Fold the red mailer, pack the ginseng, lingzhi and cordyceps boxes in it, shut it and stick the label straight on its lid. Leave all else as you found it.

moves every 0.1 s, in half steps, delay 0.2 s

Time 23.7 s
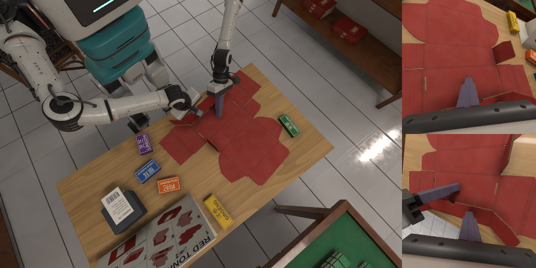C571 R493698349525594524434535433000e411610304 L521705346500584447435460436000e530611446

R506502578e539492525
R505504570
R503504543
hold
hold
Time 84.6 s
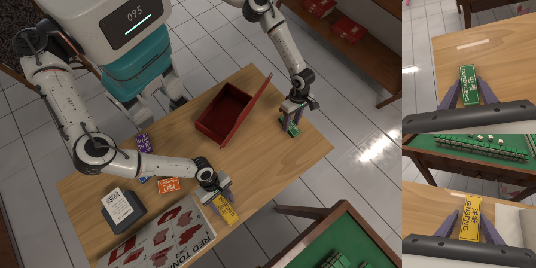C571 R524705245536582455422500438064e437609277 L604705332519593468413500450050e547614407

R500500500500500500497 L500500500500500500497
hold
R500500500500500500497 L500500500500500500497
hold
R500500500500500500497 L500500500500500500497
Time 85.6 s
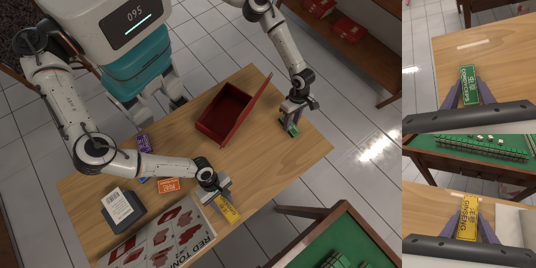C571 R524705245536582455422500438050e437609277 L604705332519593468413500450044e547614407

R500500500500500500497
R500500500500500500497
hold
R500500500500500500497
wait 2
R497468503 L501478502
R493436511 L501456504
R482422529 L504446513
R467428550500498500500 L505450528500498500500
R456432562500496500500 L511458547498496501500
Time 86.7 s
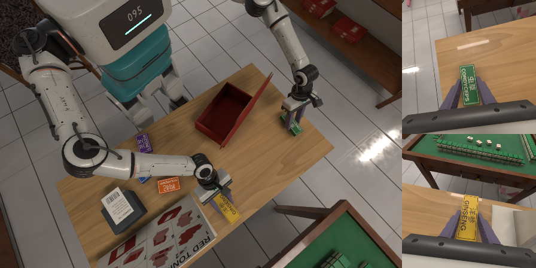C571 R523696246536582455422500438049e435604275 L604699332519593468413500450044e549610409

R451440572500494500500e457448484 L513468563498494501500e518466564
R443458579501494502500e460458487 L515474569501494502500e512466559
R435474579501494502500e461474489 L516474566501494502500e506472559
R431490580501494502500e465486490 L514474565500494500500
R429498581500492500500e470494492 L515472567500494500500
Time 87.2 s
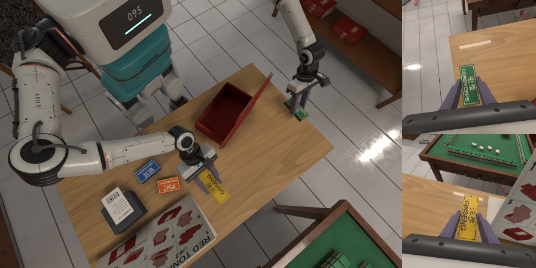C571 R509680265538582457425500434049e423591269 L607689348520593468416500446044e553600425

R432502584500492500500e480504496 L513474567500494500500
R440502588501492502500e498506501 L509476568501494502500
R467502596501490502500e530506508 L498478568501492502500
R499502603501490502500e564510518 L483482566502492499500
R531502599501490502500e587516531 L467490563502492499500
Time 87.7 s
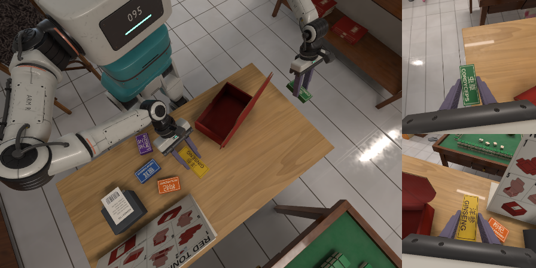C571 R491679288541582459430500428049e416589267 L610682366522593469419500441044e553595442

R558500591500488500500e595510542 L457494557500492500500
R567502586500488500500e590514547 L449498552501494502500
R571500585502490499500e583514552 L443498545501494502500
R571502585502492499500e579516557 L442500543501494502500
R572500582500494500500e577514566 L442500543500492500500
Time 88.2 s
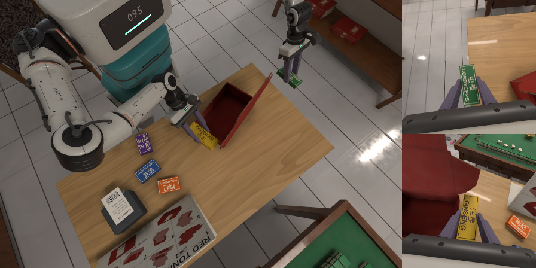C571 R505679317545582464438500421049e443594280 L597680383525593471424500435044e547592465

R571502580500496500500e570516568 L442502548500492500500
R573502578e562520571 L443500545501494502500
R570510577e557524576 L439500540501494502500
R563522568e548524573 L437500534501490502500
R540548542 L435502520501488502500
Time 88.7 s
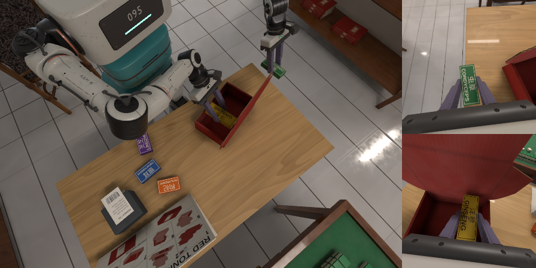C571 R523680337546582465441499420049e459597296 L582680394526593473428500430044e539594478

R514574512 L435500499500486500500
R501582497 L440500475500484500500
R499574496 L450500461501484502500
R499556498 L470500472501488502500
R500540500
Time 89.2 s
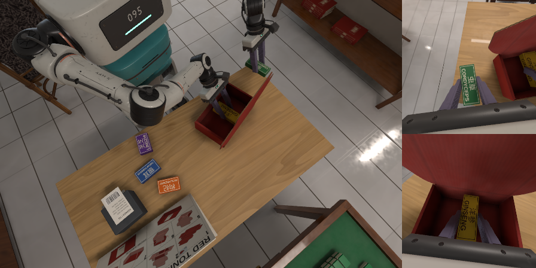C571 R530699345546582466441499420049e466611309 L564680393530592477439500421044e537596480

R498520501
hold
hold
hold
hold
R500500500
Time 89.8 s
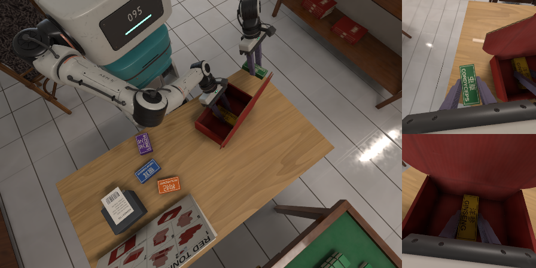C571 R530704345546582466441500419049e465614310 L563680392530593477441500419044e539596479

hold
hold
hold
R500500500500500500508
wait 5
R500490500
R498468501
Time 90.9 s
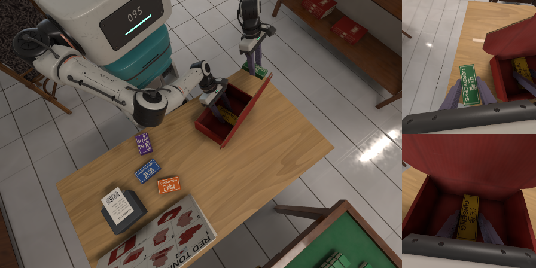C571 R530704345546582466441500419057e465614310 L563680392530593477441500419044e539596479

R498442501
R500420500 L500500500
R493416490503502501500
R473432469506508505500
R457454444506514506500e468464445
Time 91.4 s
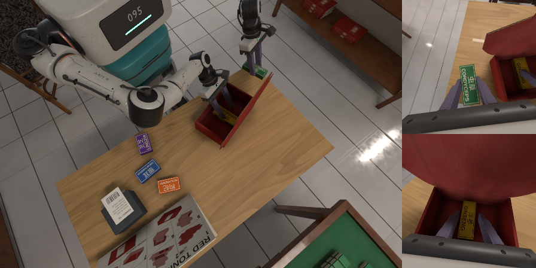C571 R529687344546582466441500420057e465605305 L563680392530593477441499419044e539596479

R444474427508520506500e458472438
R438488421509522508500e447482433 L491500486
R433494420509522508500e441486432 L469502453
R429496426509520508500 L450502426
R423498434509518508500 L443502417
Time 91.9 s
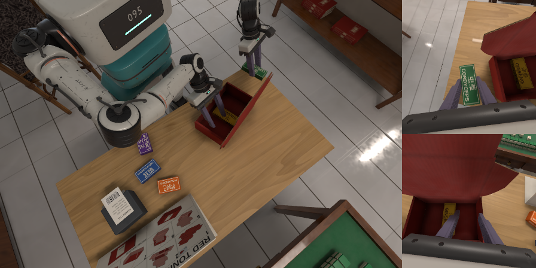C571 R516680327536587466429502430057e455598291 L561680389530593477441499419044e539595478

R415502443509516508500 L443502417
R411504448506516506500 L445502419e531488384
R409506449506516506500 L446508421e520494385
R409506451506516506500e417492463 L453520431e512504398
R409504451506516506500e415490468 L465538448e505522421
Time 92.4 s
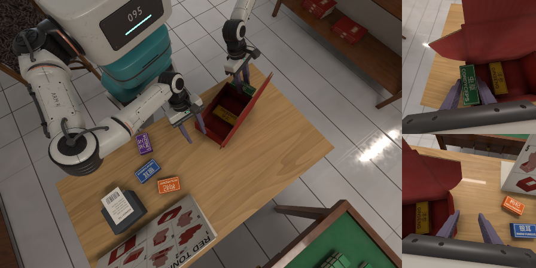C571 R493680310526591468418503442057e435597275 L546681366530593478441500419044e552592449

R409504451506514506500e403492470 L484560476e500534452
R408506453506514506500e396494476 L494574495
R410504453506516506500 L500572500
R410504453506516506500 L501562502
R409504451506514506500 L501546502
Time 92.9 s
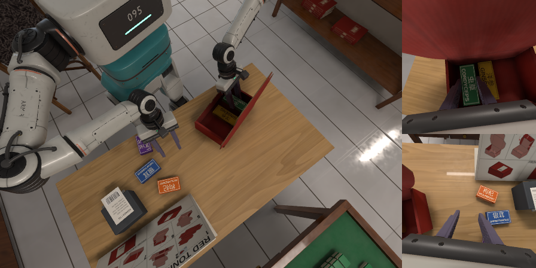C571 R468681296517594471411502455057e409595265 L540696357530593478441500419044e554598430

R424504459506512506500 L500528500
R461502481 L500512500
R490500495
L501500502
hold
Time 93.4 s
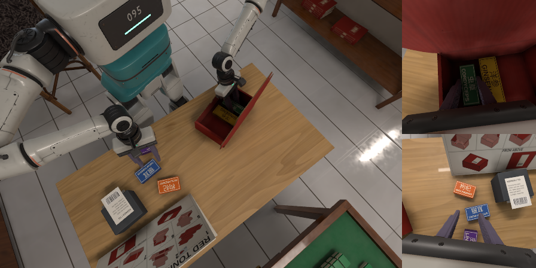C571 R450682286510596475407500464057e382596266 L540705357530593477441500419044e553605428

R500500500
hold
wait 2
R500500500500500500514 L499500498502500499508
hold
hold
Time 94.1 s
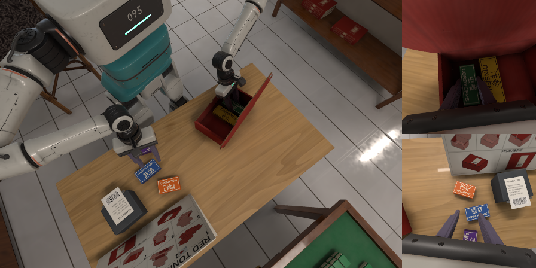C571 R450682286510596474407500464057e383596266 L540705357530593478441500419044e553605428

hold
hold
L500500500
L500492500
L500472500
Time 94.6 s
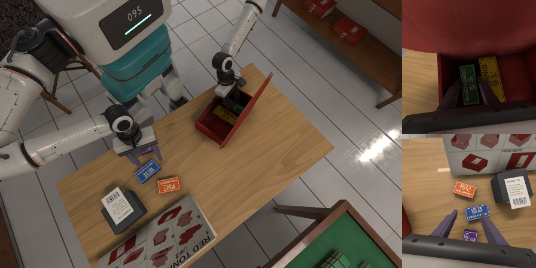C571 R450682286510596474407500464071e383596266 L540705357530593478441500419052e553605427

L500450500e504468511
L503434501e504456513
Re500496500 L503426503500500500500
L504424507
L514428519
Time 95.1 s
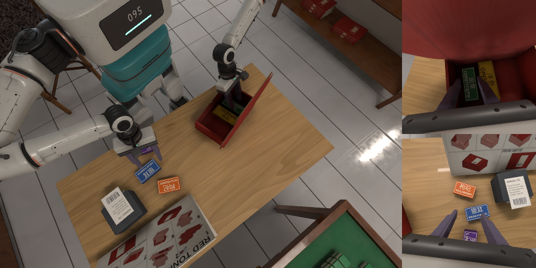C571 R450682286510596474407500464071e383596266 L540692357530593478441500419052e554598430

L529442539
L535460544
L520480525
hold
hold
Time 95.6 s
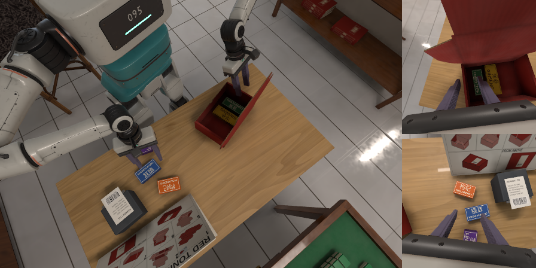C571 R451682286510596474407500464071e383595266 L546677365530593477441500419052e552590445

hold
hold
hold
B493500505
B478500514
B464499523
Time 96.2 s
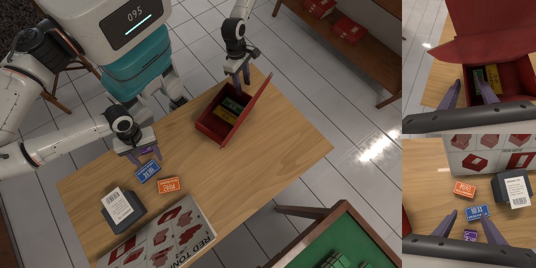C571 R450682286510596474407500464071e383595266 L546676365530593478441500419052e552590446

R497496505 L495496506 B456499528
B456499528
B465499523
B481500513
hold
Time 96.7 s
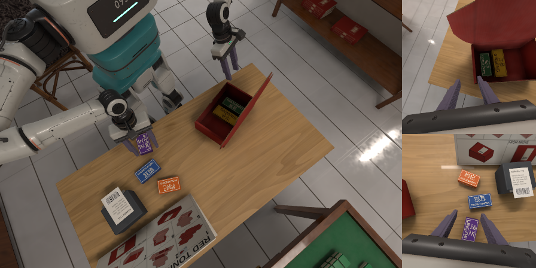C571 R445682301512596475410500456071e380595274 L534676387532593480448500415052e533590468

hold
R499502498
hold
hold
hold
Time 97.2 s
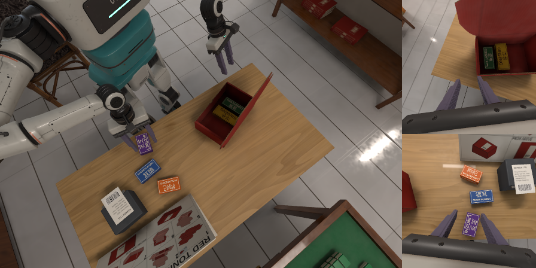C571 R444682304512596475411500454071e379595276 L531677392532593481450500414052e528590473

R498504501
R485528507500506500500
R473554513500512500500
R469564516500512500500
R469562516500512500500
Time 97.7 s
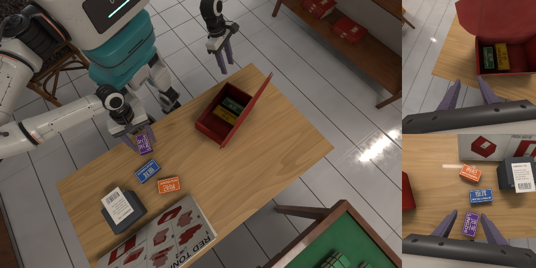C571 R441686305512596475410500457071e379598276 L530677392532593481450500414052e528590473

R478556511500508500500
R491548505500504500500e510520499
R496544501e515514500
R498538501e511516501
R498522501e506508500
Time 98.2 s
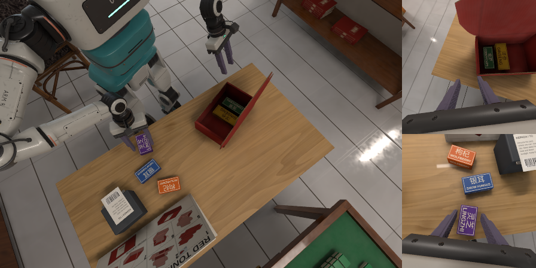C571 R436700308509596474407499464071e381605276 L530677392532593481450500414052e528590473

hold
R502500499
hold
R500500500500500500497
hold
hold
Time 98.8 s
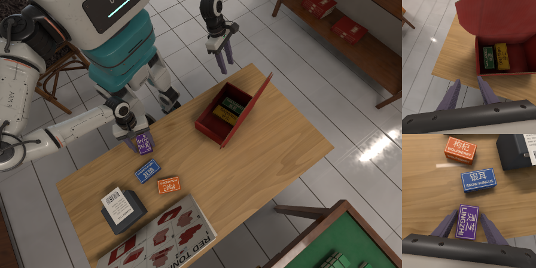C571 R436706308509596474407499464071e383607277 L530677392532593481450500414052e528590473

hold
hold
R500500500500500500497
hold
R500500500500500500497
hold
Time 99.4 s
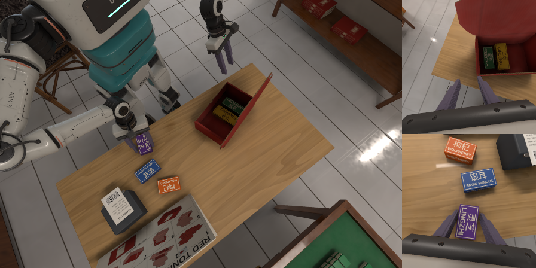C571 R436706308509596474407499464065e383607277 L530677392532593481450500414052e528590473

R500500500500500500497
hold
R500500500500500500497
hold
R500500500500500500497
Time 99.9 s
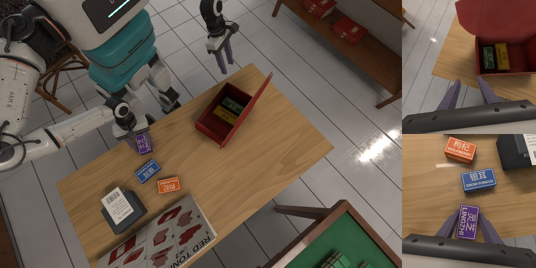C571 R436706308509596474407499464056e383607277 L530677392532593481450500414052e528590473

hold
R500500500500500500497
hold
R500500500500500500497
R500500500500500500497
hold
R500500500500500500497
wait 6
R502468499 L513496496506514498497
R509436501 L529494491510530499500
R538428507501494497500 L532492490512534498500
R567436515502488499500 L532492490512534498500
